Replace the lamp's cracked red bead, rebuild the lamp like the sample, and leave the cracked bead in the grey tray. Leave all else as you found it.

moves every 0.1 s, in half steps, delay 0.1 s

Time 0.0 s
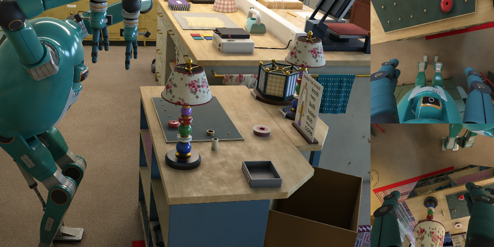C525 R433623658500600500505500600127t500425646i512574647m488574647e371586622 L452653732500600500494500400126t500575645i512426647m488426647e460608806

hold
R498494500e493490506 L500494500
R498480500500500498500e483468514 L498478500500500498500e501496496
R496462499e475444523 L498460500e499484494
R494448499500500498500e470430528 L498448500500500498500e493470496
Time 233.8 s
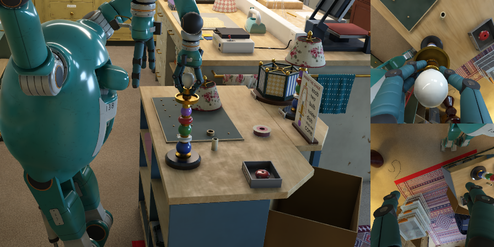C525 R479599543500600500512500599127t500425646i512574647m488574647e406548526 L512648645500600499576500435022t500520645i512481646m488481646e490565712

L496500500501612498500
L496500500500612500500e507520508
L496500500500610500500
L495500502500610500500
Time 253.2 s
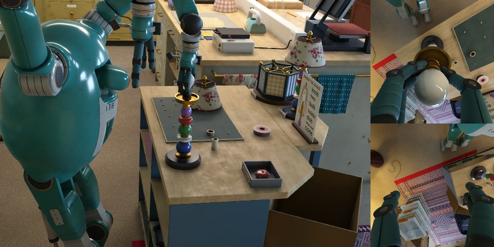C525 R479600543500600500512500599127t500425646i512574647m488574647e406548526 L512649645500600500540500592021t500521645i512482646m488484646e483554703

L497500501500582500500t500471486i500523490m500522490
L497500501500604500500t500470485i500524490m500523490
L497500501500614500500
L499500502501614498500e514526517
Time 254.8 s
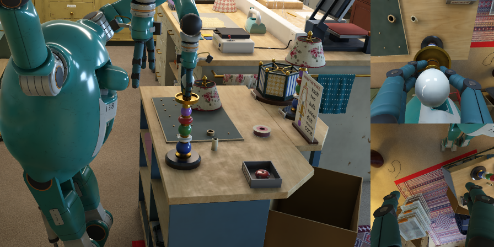C525 R479600543500600500512500599127t500425646i512574647m488574647e406548526 L511650645500600500502500400020t500521645i512483646m488484646e492571715

L503500503500568500500e502508505
L503500503501564498500
L500500500500480500500
hold
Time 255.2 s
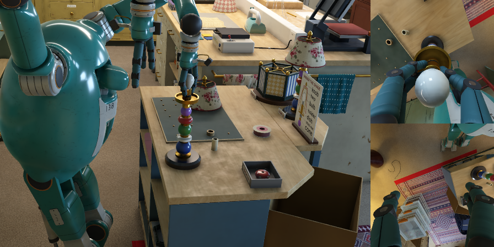C525 R479600543500600500512500599127t500425646i512574647m488574647e406548526 L511650645500600500461500408020t500521645i512483646m488484646e493574716

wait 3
Lt500481493i500515495m500514495
Lt500497499i500503499m500503499
Lt500501500i500499500m500499500
Lt500502500i500498500m500498500
Lt500503500i500497500m500497500
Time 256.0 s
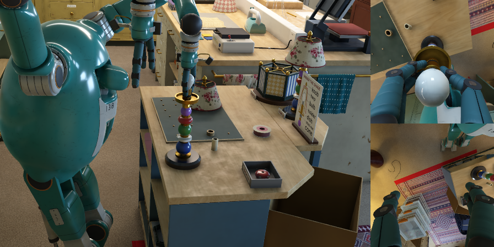C525 R479600543500600500512500599127t500425646i512574647m488574647e406548526 L511649645500600500479500402025t500523645i512481646m488482647e493573716

Lt500506500i500493500m500492500
Lt500513500i500484500m500483499
Lt500510500i500487500m500486500
Lt500506500i500492500m500492500
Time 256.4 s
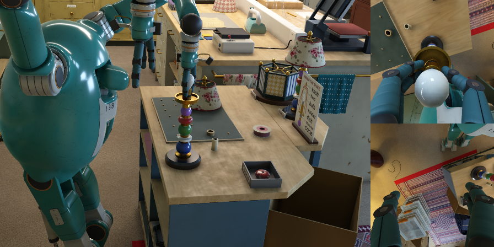C525 R479600543499600500512500599127t500425646i512574647m488574647e406548526 L511650645500600500479500402039t500529645i512474647m488474647e493573716

hold
L500496500
L500482500
L500462500
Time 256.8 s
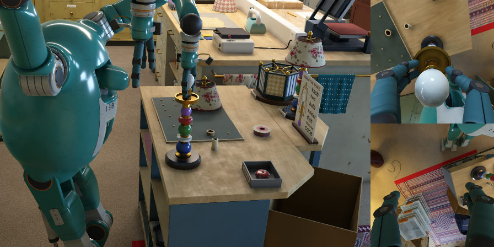C525 R479600543500600500512500599127t500425646i512574647m488574647e406548526 L511649645500600500479500402052t500535645i512466647m488466647e493573716

L500442500
L500428500
L500424500
L502430505t500495500i500505500m500505500
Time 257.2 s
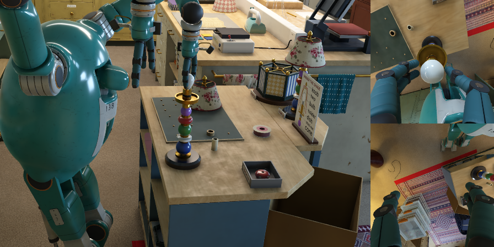C525 R479599543500600500512500599127t500425646i512574647m488574647e406548526 L511638645500600500479500402052t500535645i512466647m488466647e490569717

L503450521
L508470545i500505500m500505500
L514490579t500495500i500505500m500505500e468506560
L518508605t500494499i500505499m500505499e459514576
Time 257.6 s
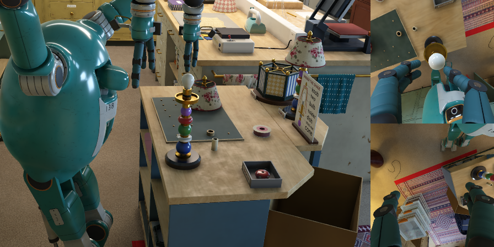C525 R479600542500600500512500599127t500425646i512574647m488574647e406548526 L512626650500600500479500402044t500531645i512470647m488470647e486567721

L520520619t500499500i500502500m500502500
L521530622t500494499i500506499m500506499
L522536620t500500501i500500501m500500501
L520542619i500499500m500499500
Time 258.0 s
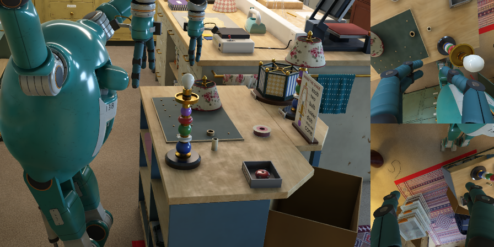C525 R479600543500600500512500599127t500425646i512574647m488574647e406548526 L517630674500600499479499402035t500526645i512475646m488475646e477572738

L520546619
L521548617i500499500
L522548616e457522537
L521548617
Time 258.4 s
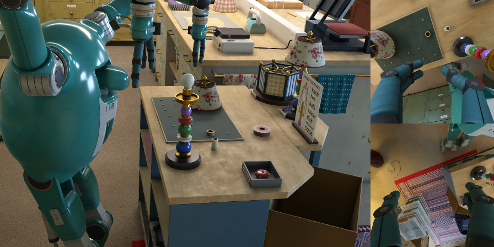C525 R479599543500600500512500599127t500425646i512574647m488574647e406548526 L522641703500600499479499402036t500526646i512474646m488474646e464582753

L521546617
L519548617
L519548617
L521546617
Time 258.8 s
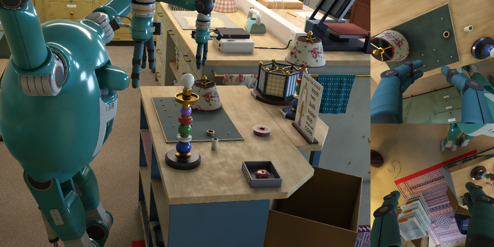C525 R479600543500600500512500599127t500425646i512574647m488574647e406548526 L526650725500600499479499402036t500527646i512474647m488474646e458585757

L521546617
L521548617503500499500
L522548616e517510497
L521546613
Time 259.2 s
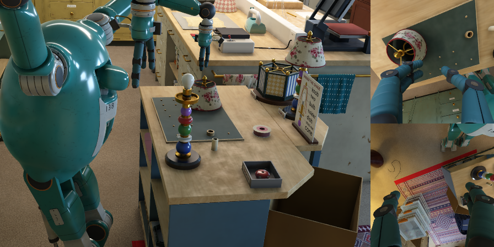C525 R479600543500600500512500599127t500425646i512574647m488574647e406548526 L531660751500600499479499402036t500527646i512474647m488474646e457589759

L519540603
L514538585
L509534552
L504528524
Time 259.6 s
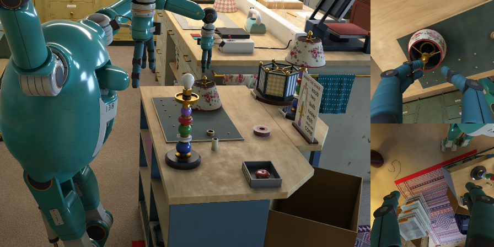C525 R479599543500600500512500599127t500425646i512574647m488574647e406548526 L535671775500600499479499402036t500527646i512474647m488474646e465594757

L501516507502500501500
hold
L500500500
hold
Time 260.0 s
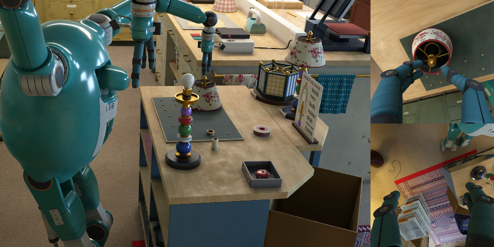C525 R479600543500600500512500599127t500425646i512574647m488574647e406548526 L536674776500600500479500402036t500527646i512474647m488474646e466595757

hold
L503518499
L507538499
L504548500
L502544501t500495500i500504500m500504500
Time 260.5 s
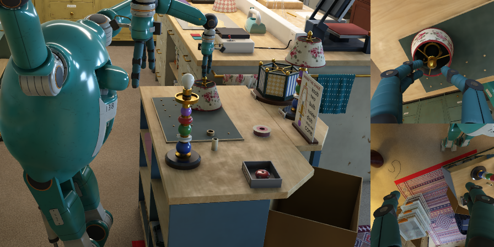C525 R479600543500600500512500599127t500425646i512574647m488574647e406548526 L536678776500600500479500402036t500527646i512474647m488474646e468597756

L500528500t500494500i500505500
Lt500494500i500505500m500504500
Lt500494500i500505500m500504500
Lt500494500i500505500m500504500
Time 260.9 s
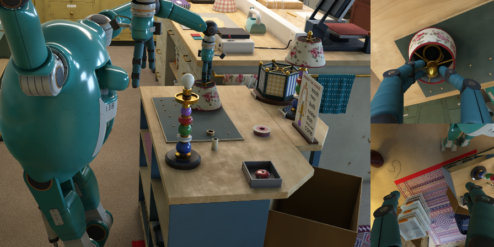C525 R479599543500600500512500599127t500425646i512574647m488574647e406548526 L537684776500600500479500402027t500521646i512478647m488477646e469600756

Lt500494500i500505500m500504500
Lt500499500i500505500m500504500
Li500505500m500504500
Li500505500m500499500
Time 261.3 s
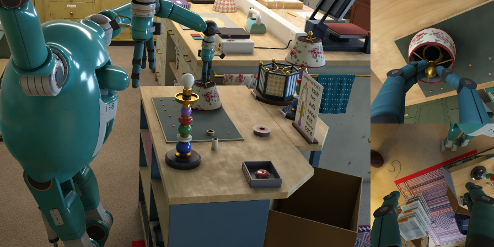C525 R479600543500600500512500599127t500425646i512574647m488574647e406548526 L537684776500600500479500402017t500516646i512484647m488481647e469600756

Lt500500499i500505500
Li500505500m500498500
Lt500498499i500501500m500501500
Lt500493498i500502498m500504499
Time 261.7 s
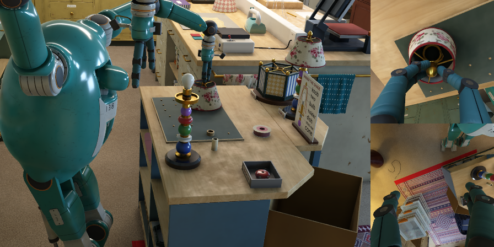C525 R479600543500600500512500599127t500425646i512574647m488574647e406548526 L537684776500600500479500402017t500518646i512489647m488481647e469600756

Lt500492498i500503498m500505499
Li500504498
Lt500493498i500506498m500505499
Lt500492497i500507497m500506498
hold
Lt500491497i500508498m500507498
L500498500i500507498
L500486500
L500472500
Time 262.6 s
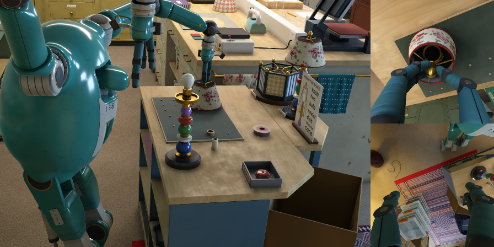C525 R479600543500600500512500599127t500425646i512574647m488574647e406548526 L536684776500600500479500402012t500515646i512489647m488483646e469599756

L501454498
L499440493
L498434486t500490496i500508497m500508497
L496434476t500489495i500509496m500509496
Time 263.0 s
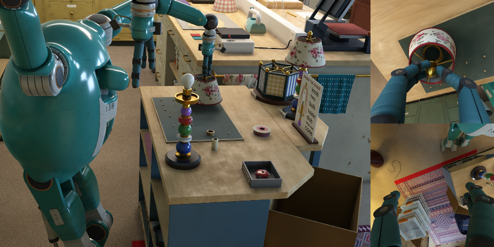C525 R479599543500600500512500599127t500425646i512574647m488574647e406548526 L537675776500600500479500402012t500515646i512489647m488483647e467596756

L492434459t500488495i500510496m500510496
L489432438498500499500
L487432423
L485434416e476474504
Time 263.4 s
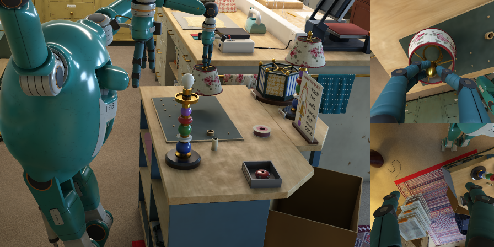C525 R479600543499600500512500599127t500425646i512574647m488574647e406548526 L535660767500600500479500402012t500515645i512490646m488483646e461591758

L484434414e482478501
L484434414e487482499
L484436414e497484497
L484436414e503484493
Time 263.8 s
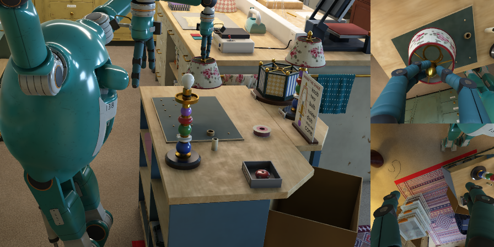C525 R479599543500600500513500599127t500425646i512574647m488574647e406547526 L531646749501600500479500402011t500515645i512490646m488483646e456586758

Re502506496 L484436414e507482490
L485434412e513480486
L485434412e518480484
L484430414e519476478
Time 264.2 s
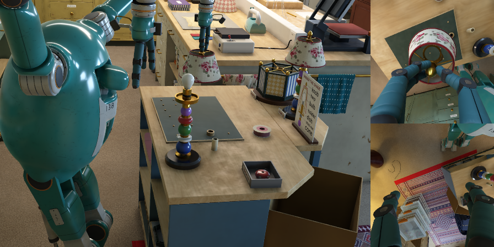C525 R479600543499600500512500599127t500425646i512574647m488574647e407548526 L528632730500600500479500402011t500515645i512490646m488483646e458582756

L484434416e526474477
L484436414e530470472
L485434412e528466467
L484432414e527464464
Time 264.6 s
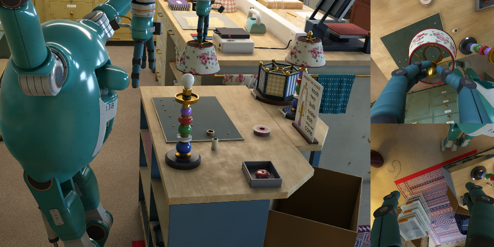C525 R479600543499600500512500599127t500425646i512574647m488574647e406548526 L524618711500600500479500402011t500515645i512490646m488483646e463577751

L484434414e530464459
L484436414e531462452
L484442409e530462450
L482452404e529464445
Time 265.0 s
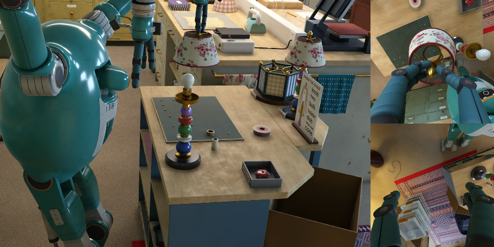C525 R479600543499600500512500599127t500425646i512574647m488574647e406548526 L520603693500600500479500402011t500515645i512490646m488483646e469569742

L482470399e531468442
L480480394e528468438
L481492392e527472436
L482498395e525476436
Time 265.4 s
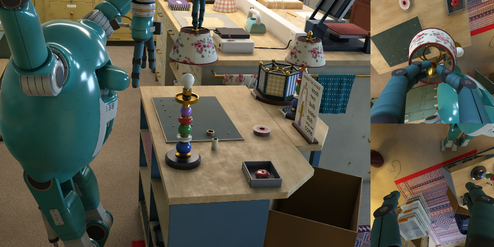C525 R479600543499600500512500599127t500425646i512574647m488574647e406548526 L516596668500600500479500402011t500515645i512490646m488483646e477560726

L482498404498500499500
L486502419
L490498440
L492498464
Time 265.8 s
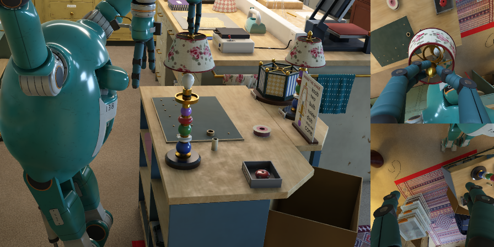C525 R479600543500600500512500599127t500425646i512574647m488574647e406548526 L512596648500600500479500402011t500515645i512490646m488483646e481556713

L497498483
hold
L500500500
hold
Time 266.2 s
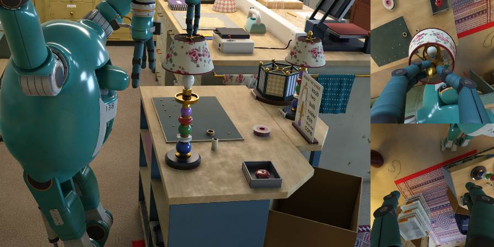C525 R479599543500600500512500599127t500425646i512574647m488574647e406548526 L511596645500600500479500402011t500515645i512490646m488483646e482556712

hold
hold
hold
L502510501
L504526500
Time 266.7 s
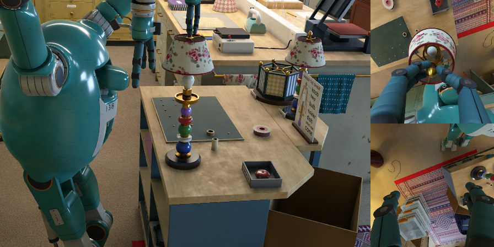C525 R479600543500600500512500599127t500425646i512574647m488574647e406548526 L511596645500600500479500402011t500515645i512490646m488483646e482556712

L504542500502500501500
L503550499e506510505
L501552498
L498550499
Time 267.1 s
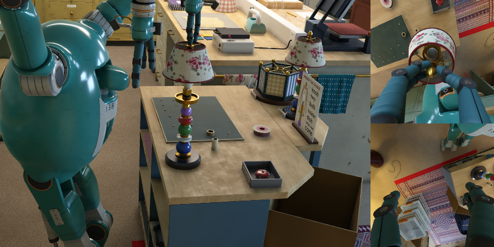C525 R479600543499600500512500599127t500425646i512574647m488574647e406548526 L512606645500600500479500402011t500515645i512490646m488483646e484559713

L500548500
L500540500
L500532500
L498526499
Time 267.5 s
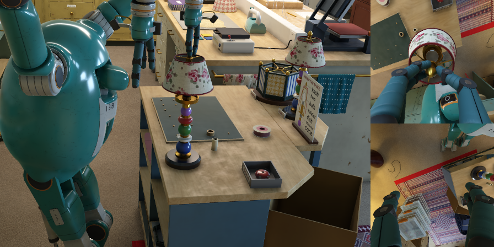C525 R479600543500600500512500599127t500425646i512574647m488574647e406548526 L512615645500600501479501402011t500515645i512490646m488483646e486561714

L500514500
L500504500
hold
hold
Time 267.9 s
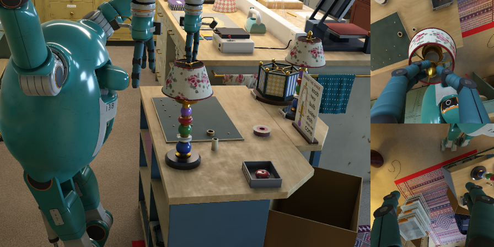C525 R479599543500600500512500599127t500425646i512574647m488574647e406548526 L512618645500600500479500402011t500515645i512490646m488483646e486563715

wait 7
L500500500
L500504500
L500508500502500501500
L500508500
L500506500
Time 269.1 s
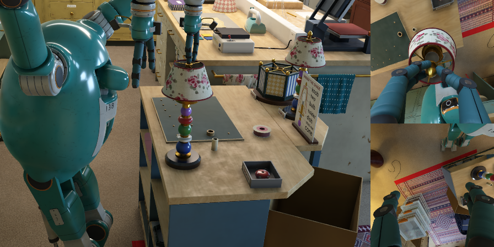C525 R479600543500600500512500599127t500425646i512574647m488574647e406548526 L512619645500600501479501402011t500515645i512490646m488483646e487563715

L500506500
L500508500
L500508500
L500508500i500508497m500511496
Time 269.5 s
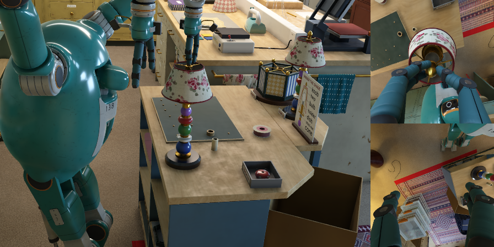C525 R479600543500600500512500599127t500425646i512574647m488574647e406548526 L512621644500600501479501402011t500515645i512490646m488483646e487564715

L500508500
L500506500
L500506500
L500506500
